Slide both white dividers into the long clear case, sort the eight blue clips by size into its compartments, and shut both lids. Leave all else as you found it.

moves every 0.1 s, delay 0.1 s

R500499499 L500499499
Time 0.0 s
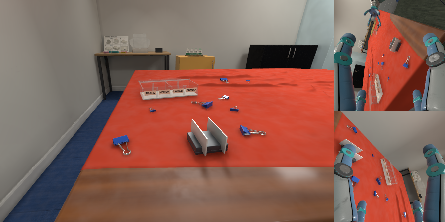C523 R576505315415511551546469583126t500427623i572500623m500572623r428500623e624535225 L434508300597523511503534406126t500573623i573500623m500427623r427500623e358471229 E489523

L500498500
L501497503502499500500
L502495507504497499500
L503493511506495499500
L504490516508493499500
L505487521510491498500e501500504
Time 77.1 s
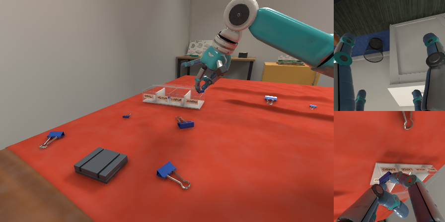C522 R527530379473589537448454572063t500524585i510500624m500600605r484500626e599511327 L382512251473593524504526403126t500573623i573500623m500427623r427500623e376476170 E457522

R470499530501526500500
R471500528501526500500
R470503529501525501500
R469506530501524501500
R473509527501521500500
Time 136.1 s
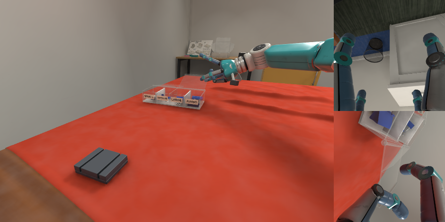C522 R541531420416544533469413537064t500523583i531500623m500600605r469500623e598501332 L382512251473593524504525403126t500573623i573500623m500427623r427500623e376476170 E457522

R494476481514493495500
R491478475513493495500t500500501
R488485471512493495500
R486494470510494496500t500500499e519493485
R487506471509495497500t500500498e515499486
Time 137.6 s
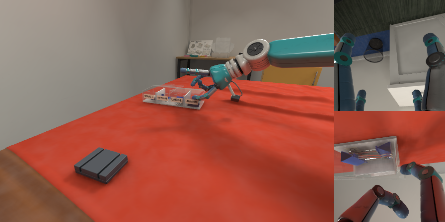C522 R526537392423556530436436458063t500523585i531500623m500600605r469500623e614496321 L382512251473593524504526403126t500573623i573500623m500427623r427500623e376476170 E457522

R497505496506493493500
R497506495504495495500
R498504493503497497500
R502498491t500500501
R506493489
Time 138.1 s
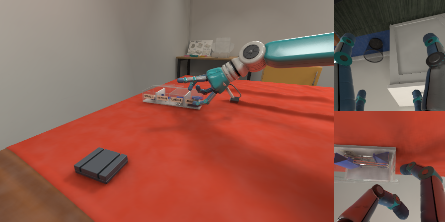C522 R525540388426561529435447446063t500524584i531500623m500600605r469500623e614494322 L382512251473593524504526403126t500573623i573500623m500427623r427500623e376476170 E457522

R509490489499501501500t500500501
R510488491
R506486495498502502500
R502484500496504503500t500500498
R499481508492507505500
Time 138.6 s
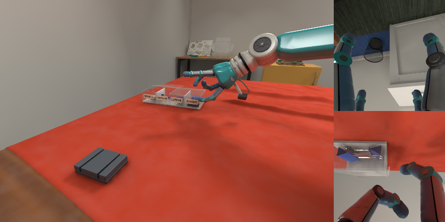C522 R528533385426560530434443451063t500523584i531500623m500600605r469500623e618489319 L382512251473593524504526403126t500573623i573500623m500427623r427500623e376476170 E457522

R498479514489510508500
R497484520486513510500e492498509
R496490524484514511500t500500501e489503511
R495495527484515511500e486506513
R495497528483515512500t500500501
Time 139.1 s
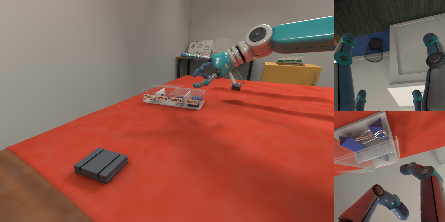C522 R526527395423555532438424481063t500524583i531500623m500600605r469500623e615488322 L382512251473593524504526403126t500573623i573500623m500427623r427500623e376476170 E457522

R495497530483515512500t500500501
R494499531483516511500t500500501
R494499532484516511500t500500501
R495499532484516512500t500500499
R495500530484516512500t500499498
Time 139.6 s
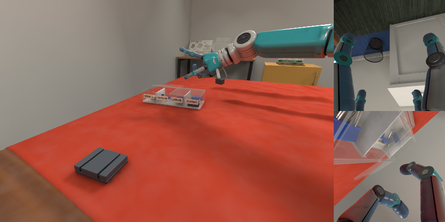C522 R523526414421548539460413528063t500524585i531500623m500600605r469500623e602495331 L382512251473593524504526403126t500573623i573500623m500427623r427500623e376476170 E457522

R495501528484515512500
R495503526483515512500
R496507523483516511500
R497515519484516511500t500500501
R498522515484515511500t500501501
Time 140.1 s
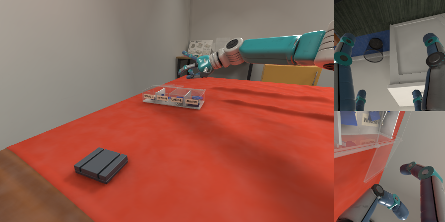C522 R520530427423545546489420559064t500523583i531500623m500600605r469500623e592499336 L382512251473593524504526403126t500573623i573500623m500427623r427500623e376476170 E457522

R498524510486513510500t500501502
R499520505489511508500e491508502
R500516502493507505500e495506500
R501512501497503503500t500500498e495506499
R500507499499501501500t500499498e497505499
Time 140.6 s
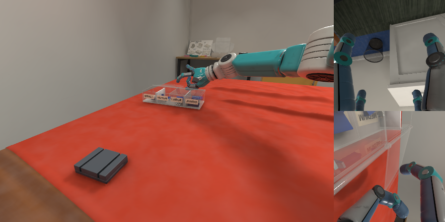C522 R519541431426544551513435575063t500524585i531500623m500600605r469500623e585504338 L382512251473593524504526403126t500573623i573500623m500427623r427500623e376476170 E457522

hold
hold
hold
R494499503t500500501
R488499506t500501501
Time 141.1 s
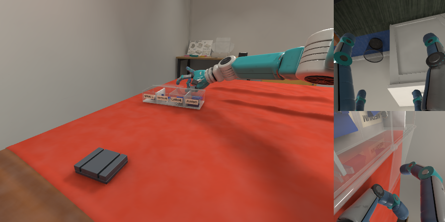C522 R519543431426544551514435575064t500523583i531500623m500600605r469500623e584505337 L382512251473593524504526403126t500573623i573500623m500427623r427500623e376476170 E457522

R485499506t500501501
R487497505502499499500t500501501
R493492503506496496500t500500501
R499487501511493492500t500499499
R502482498515491489500
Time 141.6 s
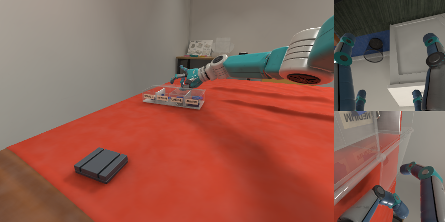C522 R513541434426544551507430571063t500524585i531500623m500600605r469500623e577505340 L382512251473593524504525403126t500573623i573500623m500427623r427500623e376476170 E457522

R501480496518490488500
R500479494519489487500
R499479492518489487500
R499477488516490489500
R497477484514491491500t500501501e521484496
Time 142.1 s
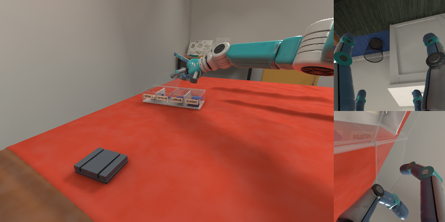C522 R513531431426544551477413543064t500523583i531500623m500600605r469500623e583501339 L382512251473593524504525403126t500573623i573500623m500427623r427500623e376476170 E457522

R494477479513493492500
R492479475511493492500t500501501
R490486471509493493500
R489495468508494492500t500499499
R490507469504494488500
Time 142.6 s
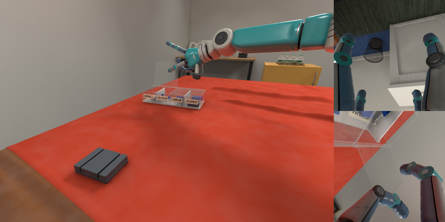C522 R508521417427545551457411517063t500524584i531500623m500600605r469500623e596488337 L382512251473593524504525403126t500573623i573500623m500427623r427500623e376476170 E457522

R491515473501494484500
R493518479502494481500
R494517485504493480500
R494514489507493479500
R494511491509492478500t500501501
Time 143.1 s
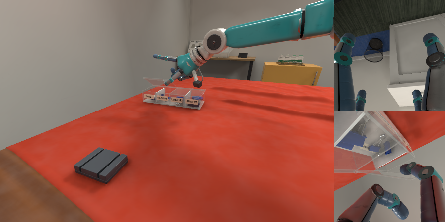C522 R504530407439564546430428507064t500523583i531500623m500600605r469500623e595483338 L382512251473593524504526403126t500573623i573500623m500427623r427500623e376476170 E457522

R493508492509489480500
R492508492507486483500t500501501
R493508494506486486500
R494507496505488489500t500499499
R496509497504489490500t500499498i505500502
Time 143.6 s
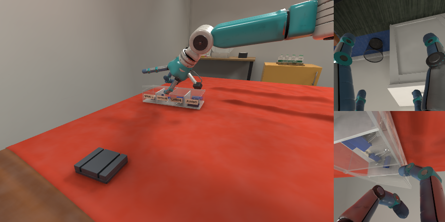C521 R500535403451575545413455479063t500524585i528500621m500600605r469500623e588484342 L382512251473593524504526403126t500573623i573500623m500427623r427500623e376476170 E457522

R496511498503490491500i508500503
R497513499502491491500i511500503
R497514499502492492500i514500503
R497513496t500500501i514500504
R497509493i513500504
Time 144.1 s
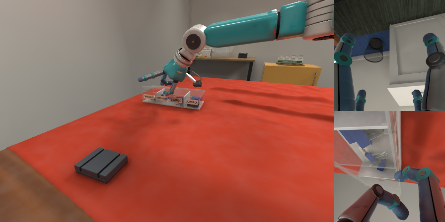C521 R498537401455580541412470462064t500523583i519500616m500600605r469500623e584484344 L382512251473593524504526403126t500573623i573500623m500427623r427500623e376476170 E457522

R501499490498503502500t500501502
R506479487497507505500i507500503
R518470481494511507500i502500502
R527468478490515509500i499500502e532466486
R532468476488517510500t500499499
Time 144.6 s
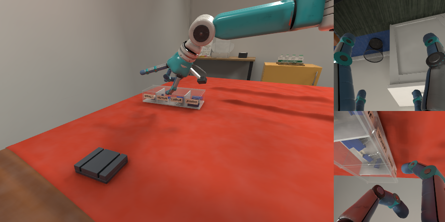C522 R503530393455579541411461476063t500524585i534500623m500600604r469500623e590480341 L382512251473593524504525403126t500573623i573500623m500427623r427500623e376476170 E457522

R532467475488517510500t500499498
R529470477490515510500
R524476481492512508500
R516483487494508505500
R510489492496505503500t500500501
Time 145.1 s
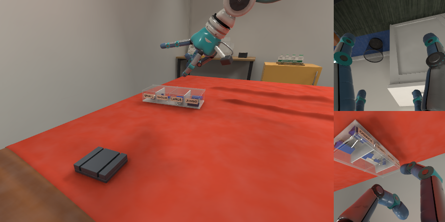C522 R518515382452579539417445508064t500523583i532500623m500600604r469500623e605457329 L382512251473593524504526403126t500573623i573500623m500427623r427500623e376476170 E457522

R505494497498503502500
R502497499t500501502
hold
hold
Rt500500498
Rt500499498
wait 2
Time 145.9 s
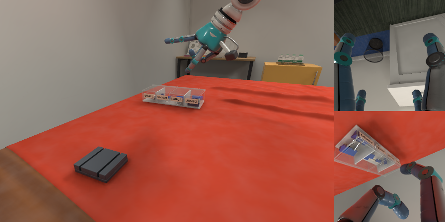C522 R519513380452579539418444513064t500523583i532500623m500600604r469500623e607452326 L382512251473593524504526403126t500573623i573500623m500427623r427500623e376476170 E457522

hold
Rt500500501
hold
Rt500501501
Rt500501501
hold
Rt500500499
Rt500499498
hold
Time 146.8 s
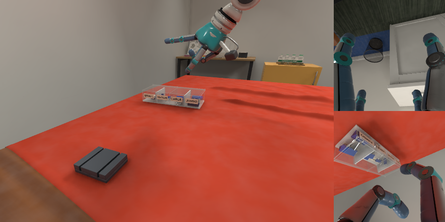C522 R519513380452579539418444513063t500524584i532500623m500600604r469500623e606452326 L382512251473593524504526403126t500573623i573500623m500427623r427500623e376476170 E457522

hold
Rt500500501
hold
hold
Rt500500501
hold
hold
Rt500500499
Rt500500498
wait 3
Rt500500501
hold
Rt500500502
done
